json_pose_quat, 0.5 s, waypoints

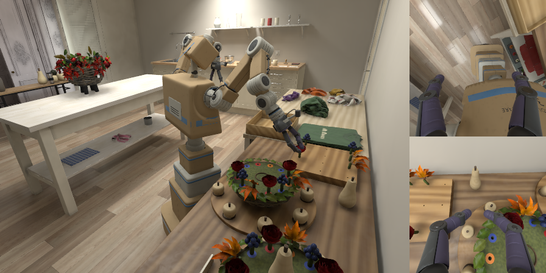R 140 -692 205, 27 -60 -75, -91 -42 0, 22, tips 0 -20 146, 0 19 146. L 251 130 315, 0 0 -100, 0 -100 0, 126, tips 0 75 146, 0 -74 147. Base. Camera -580 -1238 648, 43 80 -42, 87 -48 -4
{"right": {"position": [0.140, -0.692, 0.205], "rotation": [0.191, 0.790, -0.503, 0.295], "gripper": 0.022, "thumb": [0.000, -0.020, 0.146], "index": [0.000, 0.019, 0.146]}, "left": {"position": [0.251, 0.130, 0.315], "rotation": [0.000, -1.000, 0.000, 0.001], "gripper": 0.126, "thumb": [0.000, 0.075, 0.146], "index": [0.000, -0.074, 0.147]}, "base": [0.000, 0.000, 0.000]}

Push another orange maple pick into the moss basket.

{"right": {"position": [0.310, -0.721, 0.122], "rotation": [0.118, 0.871, -0.263, 0.397], "gripper": 0.023}}
